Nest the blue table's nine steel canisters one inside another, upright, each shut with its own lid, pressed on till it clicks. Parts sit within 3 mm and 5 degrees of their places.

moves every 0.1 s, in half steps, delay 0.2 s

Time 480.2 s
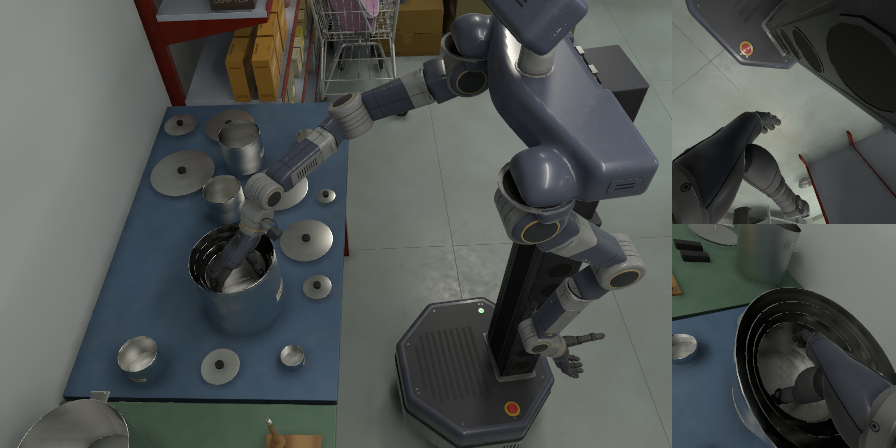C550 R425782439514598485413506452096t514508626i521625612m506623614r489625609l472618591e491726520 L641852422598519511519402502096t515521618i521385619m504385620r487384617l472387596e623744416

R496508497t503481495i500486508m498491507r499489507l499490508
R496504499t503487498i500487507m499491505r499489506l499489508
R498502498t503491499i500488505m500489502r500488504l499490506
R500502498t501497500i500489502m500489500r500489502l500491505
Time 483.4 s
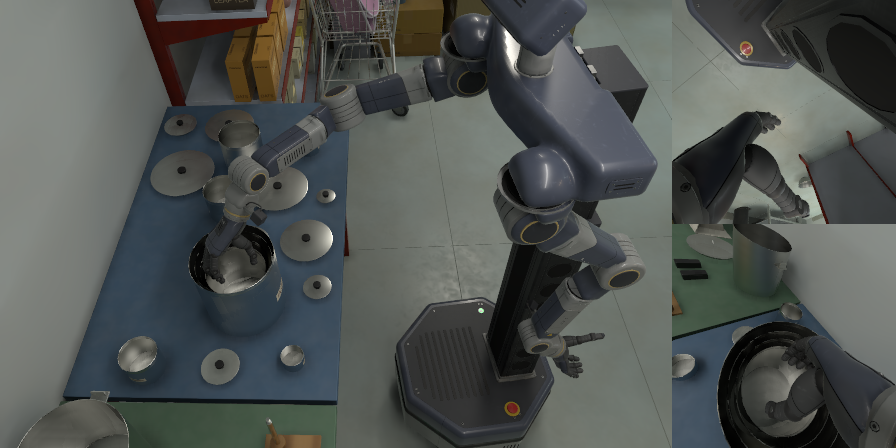C550 R421760438517597486413508452068t515505624i521589625m504589625r488589622l472591609e486714518 L641852422598519511519402502096t515521618i521385619m504385620r487384617l472387596e623744416

R502472500
hold
hold
hold
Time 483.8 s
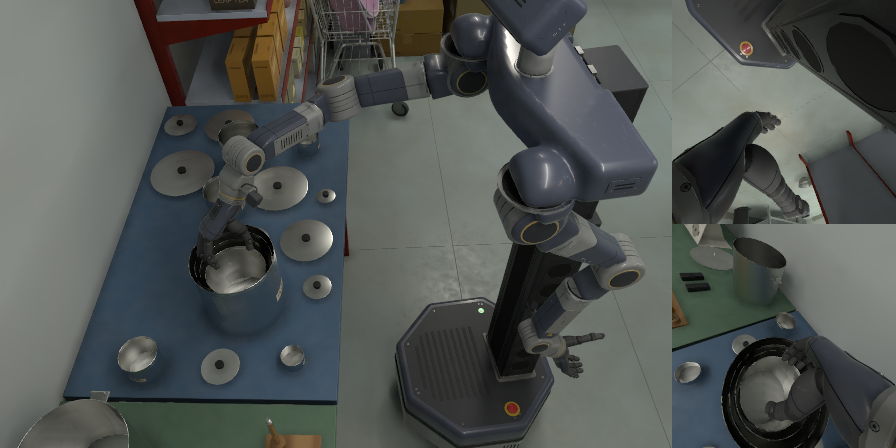C550 R421753438517597486413508452068t515505624i521589625m504589625r488589622l472591609e485711518 L641852422598519511519402502096t515521618i521385619m504385620r487384617l472387596e623744416

hold
hold
R502500502
hold
hold
R502498502
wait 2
Rt500498501i501502501m500501500r500499500
Rt500493501i501508501m500505501r500484496l501492502
Rt500487500i502510501m501512501r501463481l505467499
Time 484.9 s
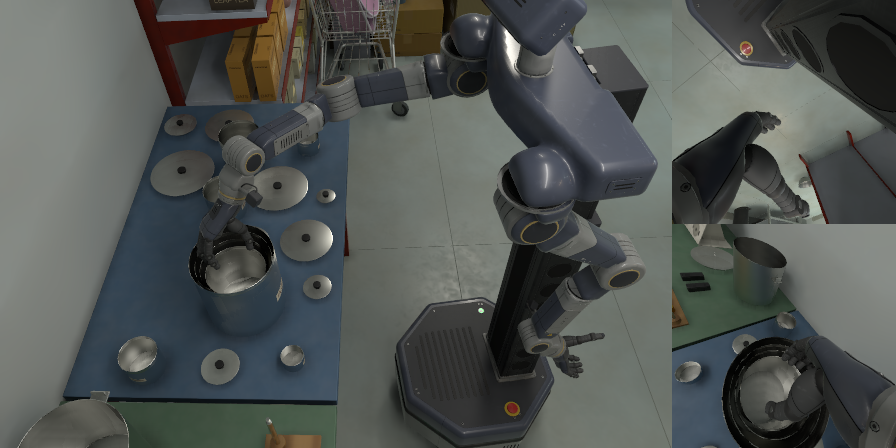C550 R421753438517597486413508452071t515504624i521590625m504589625r488588622l472591609e485711518 L641852422598519511519402502096t515521618i521385619m504385620r487384617l472387596e623744416

Rt500486499i502514499m502515500r502455458l508449478
Rt500489498m502512499r502470453l505457455
Rr502487468l503481456
Rl499500475
